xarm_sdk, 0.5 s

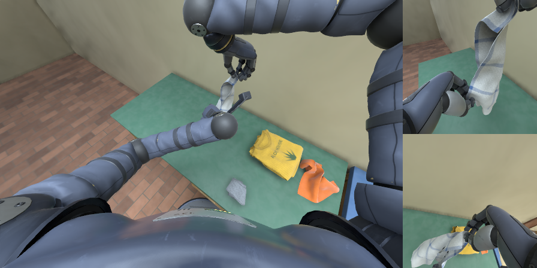R 531 -88 1253, 7 -13 -99, 46 -87 15, 0, tips 16 42 123, 21 57 125, 4 56 124, -12 52 122, -28 54 109. L 488 -56 1075, 37 -38 -85, -71 -70 0, 0, tips 15 -45 122, 21 -57 125, 4 -55 124, -13 -53 122, -28 -55 109. Base. Head 3 58. Camera 119 4 1528, 53 3 -85, 5 -100 0
right.set_servo_cartesian([531.4, -87.9, 1252.9, 171.6, -0.2, 27.9])
right.set_gripper_position(0)
right.move_thumb(15.8, 42.4, 122.6)
right.move_index(20.8, 56.9, 125.4)
right.move_middle(3.9, 56.5, 124.2)
right.move_ring(-12.4, 52.3, 121.8)
right.move_little(-27.9, 54.2, 108.7)
left.set_servo_cartesian([488.0, -56.2, 1075.4, -179.9, -32.1, -45.7])
left.set_gripper_position(0)
left.move_thumb(15.1, -45.4, 121.7)
left.move_index(20.6, -57.1, 124.6)
left.move_middle(3.9, -55.0, 124.1)
left.move_ring(-12.6, -53.0, 121.9)
left.move_little(-27.8, -54.8, 108.9)
base.move(0.0, 0.0, 0.0)
head.move(3.0, 58.1)

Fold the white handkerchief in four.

right.set_servo_cartesian([531.4, -88.4, 1252.9, 171.6, -0.2, 27.9])
right.move_thumb(16.4, 51.4, 119.2)
right.move_index(21.0, 50.4, 122.9)
right.move_middle(4.1, 54.8, 123.4)
right.move_ring(-12.4, 52.2, 121.8)
right.move_little(-27.8, 54.2, 108.8)
left.set_servo_cartesian([472.7, -20.2, 1092.7, -179.9, -28.6, -51.7])
left.move_thumb(16.4, -51.3, 119.3)
left.move_index(20.2, -51.3, 122.6)
left.move_middle(4.0, -54.8, 124.0)
left.move_ring(-12.6, -52.9, 121.9)
left.move_little(-27.7, -55.3, 109.0)
head.move(2.8, 58.1)
